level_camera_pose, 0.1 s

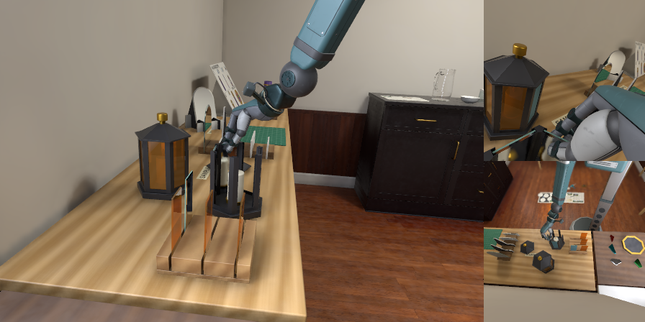R -21 232 774, -40 91 -8, -36 -8 93, 2, tips 16 36 124, 22 53 126, 4 53 125. Base. Camera 1123, 2 33 94, 100 -5 0
R495558443460591492464492593002t500500500i500500500m500500500 B500500500

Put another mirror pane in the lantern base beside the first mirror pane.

R495553444460591492464492593032t500482500i499519499m500519500
